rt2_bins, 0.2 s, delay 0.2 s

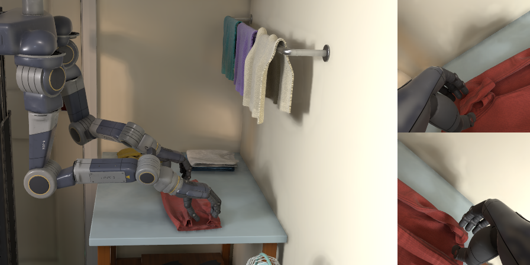R 542 -197 37, 34 4 -94, 93 12 34, 35, tips 15 22 124, 21 72 125, 4 72 126, -13 72 122, -28 74 109. L 485 40 48, 25 7 -97, -94 -24 -26, 35, tips 15 -22 124, 21 -72 125, 4 -72 125, -12 -72 122, -27 -74 109. Base. Camera 312 -1672 740, 13 95 -29, 99 -12 5

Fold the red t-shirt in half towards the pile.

0 118 128 142 128 128 128 162 128 128 128 128 128 128 128 128 128 128 128 128 128 128 128 118 137 143 128 128 128 161 128 128 128 128 128 128 128 128 128 128 128 128 128 128 128 128 128 128
